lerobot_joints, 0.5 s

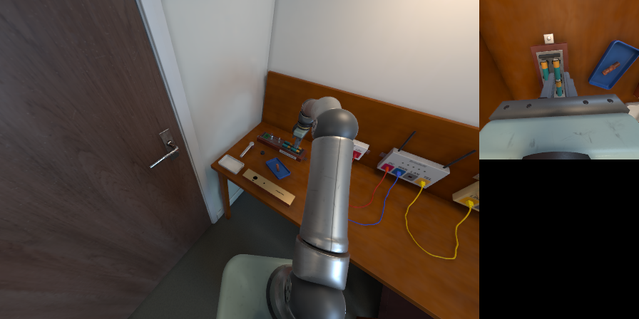R joints 7 51 -1 66 1 62 -66, 691 -89 849, 0 0 -100, -84 53 0, 17. Torso joints 449. Camera 11 158 1459, 66 7 -75, 10 -99 0
{"j1.pos": 7.4, "j2.pos": 51.5, "j3.pos": -0.7, "j4.pos": 66.3, "j5.pos": 0.9, "j6.pos": 62.4, "j7.pos": -65.9, "grip.pos": 16, "t1.pos": 449.2}

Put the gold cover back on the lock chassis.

{"j1.pos": 3.4, "j2.pos": 37.3, "j3.pos": -0.3, "j4.pos": 90.0, "j5.pos": 0.5, "j6.pos": 52.7, "j7.pos": -61.6, "grip.pos": 52, "t1.pos": 449.2}
